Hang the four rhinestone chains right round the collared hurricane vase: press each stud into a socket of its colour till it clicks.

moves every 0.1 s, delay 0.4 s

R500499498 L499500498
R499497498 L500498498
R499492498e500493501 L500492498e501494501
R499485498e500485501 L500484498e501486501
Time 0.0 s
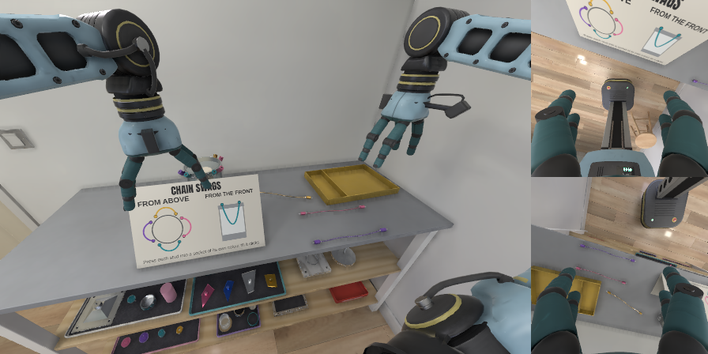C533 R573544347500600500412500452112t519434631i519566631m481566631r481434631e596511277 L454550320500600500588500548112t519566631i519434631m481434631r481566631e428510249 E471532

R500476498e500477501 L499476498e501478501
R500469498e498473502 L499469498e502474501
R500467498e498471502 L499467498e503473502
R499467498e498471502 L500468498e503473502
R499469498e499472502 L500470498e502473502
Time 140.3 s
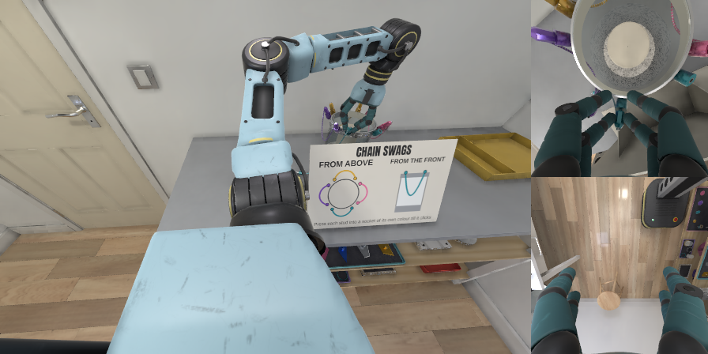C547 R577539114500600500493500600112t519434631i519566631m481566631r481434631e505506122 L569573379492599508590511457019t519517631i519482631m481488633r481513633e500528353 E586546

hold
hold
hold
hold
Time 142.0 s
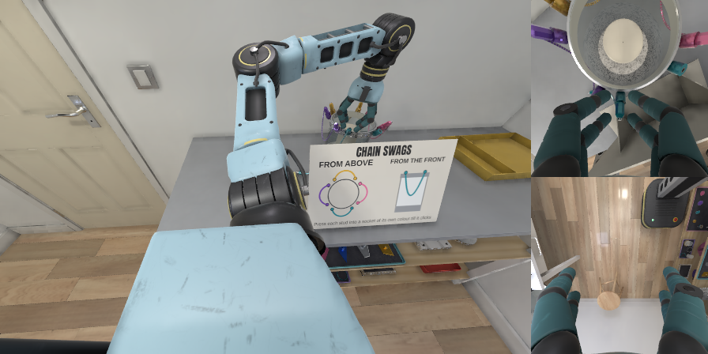C547 R577539114500600500493500600112t519434631i519566631m481566631r481434631e505506122 L568570377501600506588502452022t519519631i519481631m481480632r481520632e496530354 E586546

hold
L498499500
hold
L497499500
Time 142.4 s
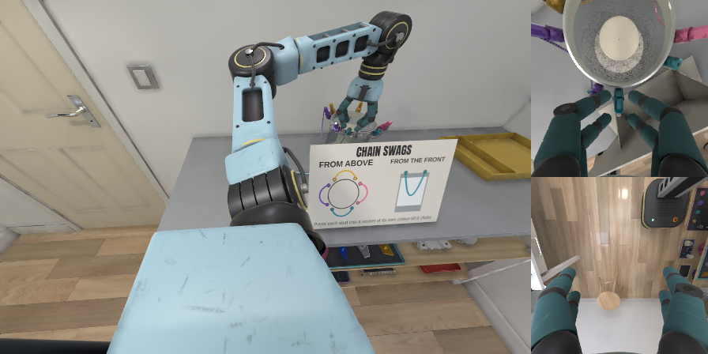C547 R578539114500600500493500600112t519434631i519566631m481566631r481434631e505506122 L568570376503600504587499450022t519519631i519481631m481481631r481519631e494531354 E586546

L497499500
hold
L498498500
hold
hold
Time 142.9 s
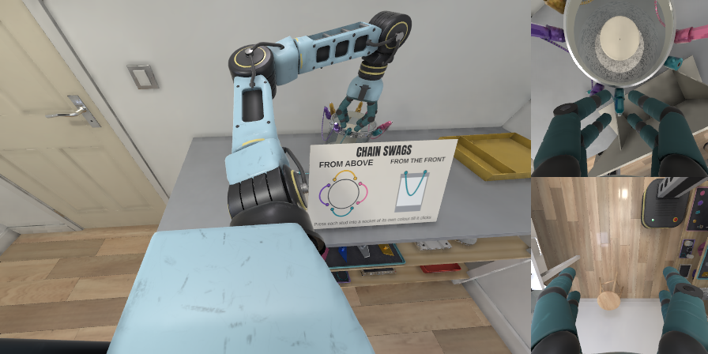C547 R578539114500600500493500600112t519434631i519566631m481566631r481434631e505506122 L568570376503600504587499450022t519519631i519481631m481481631r481519631e494531354 E586546

hold
Lm500512498r500489498
hold
Lm500512498r500489498
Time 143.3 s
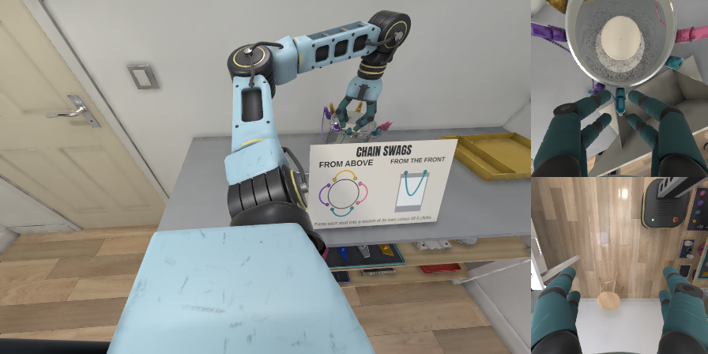C547 R578539114500600500493500600112t519434631i519566631m481566631r481434631e505506122 L567570376503600504587499450022t519519631i519481631m481481631r481519631e493531354 E586546

Lm500507499r500492499
hold
hold
hold
hold
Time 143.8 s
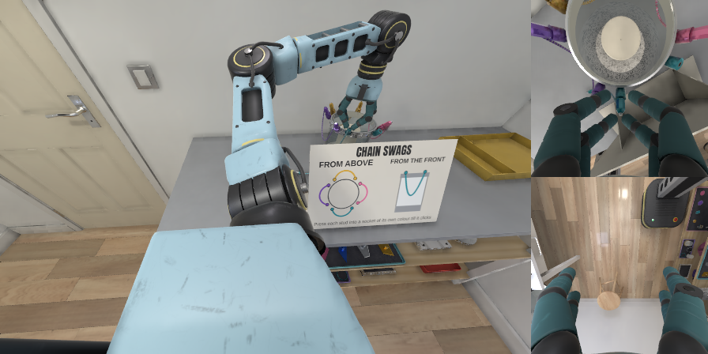C547 R578539114500600500493500600112t519434631i519566631m481566631r481434631e505506122 L567570376503600504587499451022t519519631i519481631m481491630r481510630e493531354 E586546

hold
hold
hold
L499500499
hold
L500500499
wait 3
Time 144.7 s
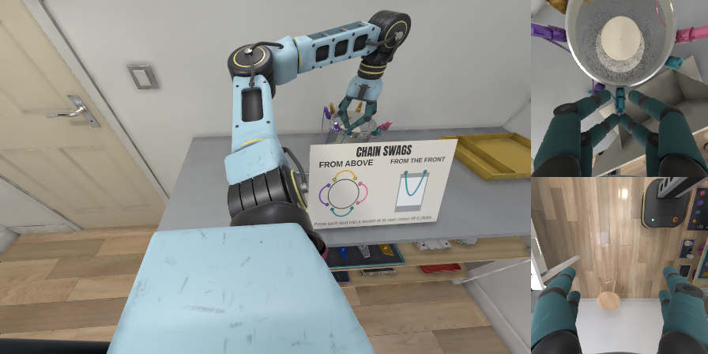C547 R578539114500600500493500600112t519434631i519566631m481566631r481434631e505506122 L567570376503600504587499451022t519519631i519481631m481493630r481507630e493531354 E586546

L499502501
L500505503
L501507504
L502508505
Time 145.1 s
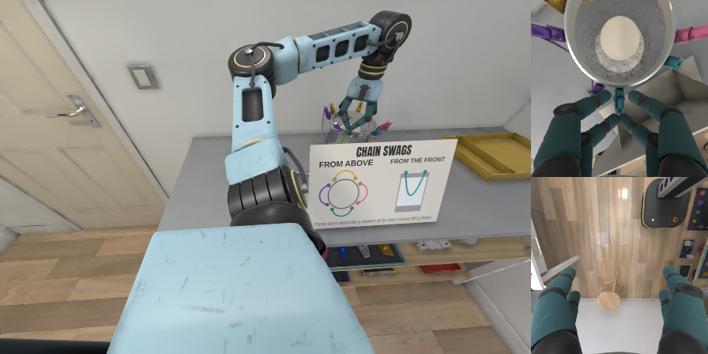C547 R578539114500600500493500600112t519434631i519566631m481566631r481434631e505506122 L567570376503600504587500451022t519519631i519481631m481493630r481507630e494531354 E586546

L502509506r500497498
L502509506m500503499r500495498
L502509506m500505498r500493498
Lm500507497r500492498
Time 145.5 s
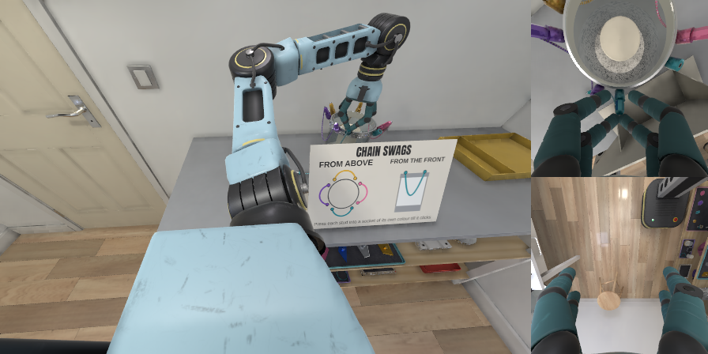C547 R578539114500600500493500600112t519434631i519566631m481566631r481434631e505506122 L568571377503600504587499450022t519519631i519481631m481493630r481506630e494532355 E586546

Lm500509496r500490498
Lm500511495
Lm500513494
Lm500514493r500490497
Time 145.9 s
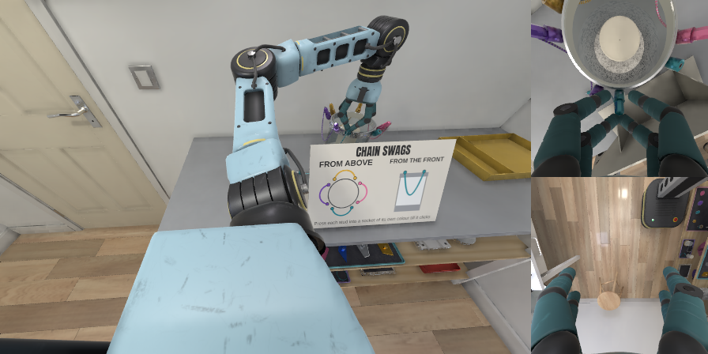C546 R578539114500600500493499600112t519434631i519566631m481566631r481434631e505506123 L568571378503600504587499450022t519519631i519481631m481493630r481506629e495532356 E586546

L501507505t500499500i500501500m500487501r500514501
L500505503m500485501r500516501
L496499501501502500500i500501500m500484502r500518502
L490489497501505500500m500494501r500515502
L478478495501511500500m500501500r500502501
L466473497500518501500m500503500r500496500
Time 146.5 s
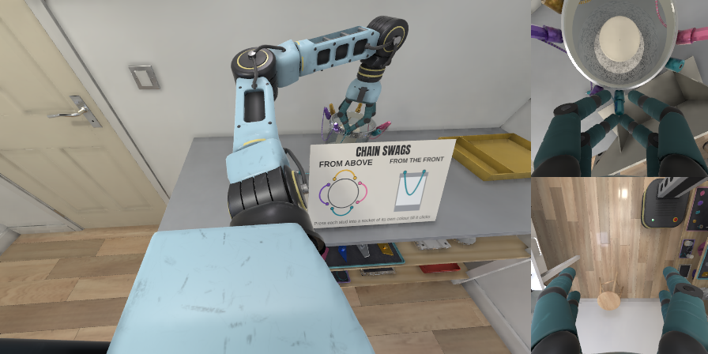C546 R578539114500600500493500600112t519434631i519566631m481566631r481434631e505506123 L568571378503600504587499451021t519518631i519481631m481490630r481508628e495532356 E586546

L458474502500526501500r500494500
L454480506499533501500
L457490507499536501500m500501500
L464502505499538502500
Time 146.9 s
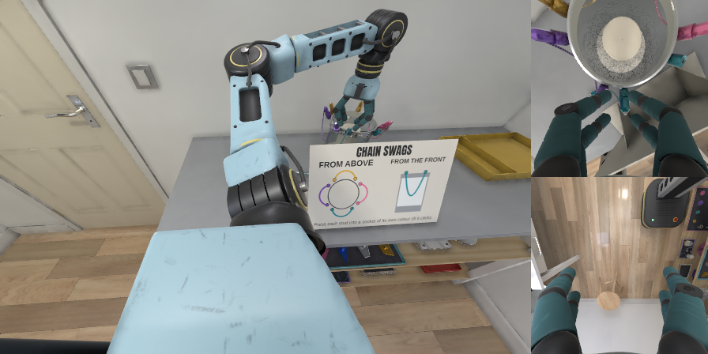C547 R578539113500600500493500600112t519434631i519566631m481566631r481434631e504506121 L565569376503600504584500446020t519518631i519482631m481480631r481524631e491530353 E586546

L470513502500539502500
L473523500500539501500
L472532500500539501500
L468542501500538500500
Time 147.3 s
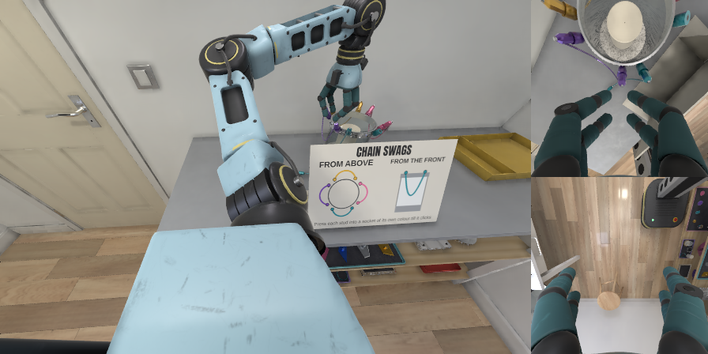C547 R578539114500600500493500600112t519434631i519566631m481566631r481434631e505506122 L551563378504600503559500419020t519518631i519482631m481482631r481518631e481528350 E586546

L467550502500536500500
L468557502499531500500
L475561501499525500500
L484564500500518500500
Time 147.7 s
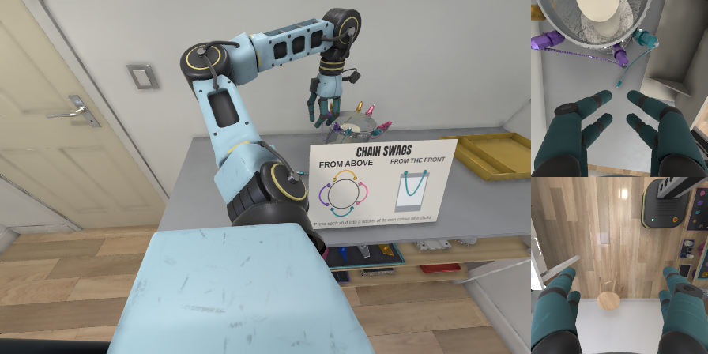C547 R578539114500600500493500600112t519434631i519566631m481566631r481434631e505506122 L542570379504600502519501402020t519518631i519482631m481482631r481518631e473530348 E586546

L491564499500513500500e496511501
L496561499500509500500e501511504
L498552499500506500500e503510505
L499539499500504500500
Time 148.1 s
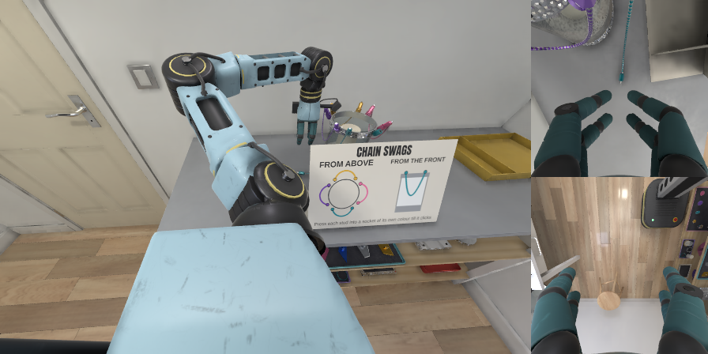C547 R578539114500600500493500600112t519434631i519566631m481566631r481434631e505506122 L533589380504600500485500401020t519518631i519482631m481482631r481518631e464533344 E586546

L498525499
hold
L499505499
hold
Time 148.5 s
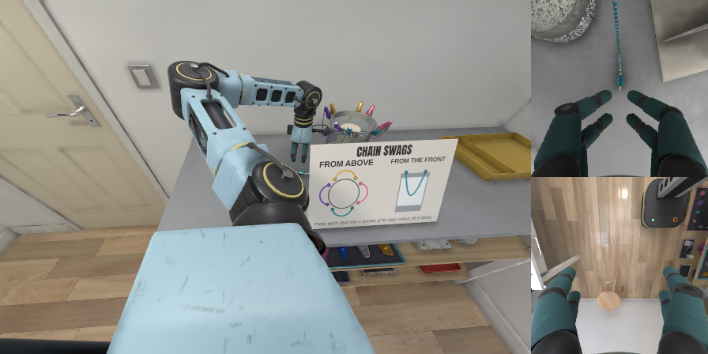C547 R578539114500600500493500600112t519434631i519566631m481566631r481434631e505506122 L532608379504600499475500403020t519518631i519482631m481483631r481518631e464536344 E586546

hold
hold
hold
hold
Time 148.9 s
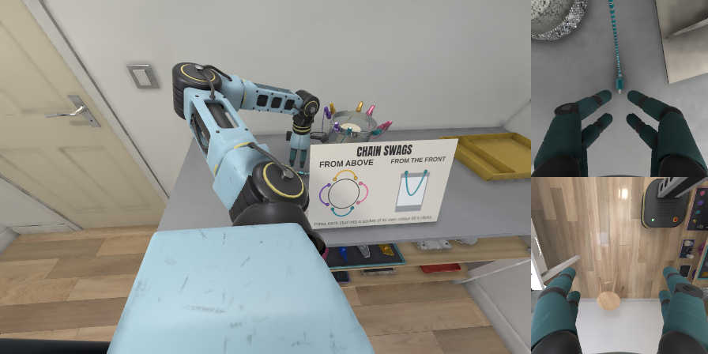C547 R578538114500600500493500600112t519434631i519566631m481566631r481434631e505506122 L531613379504600499474500404020t519518631i519482631m481483631r481518631e464537345 E586546

L500499500
hold
L501500500
L500500500
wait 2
L504504498
L509509497
L517516495
L522522494
L521524493
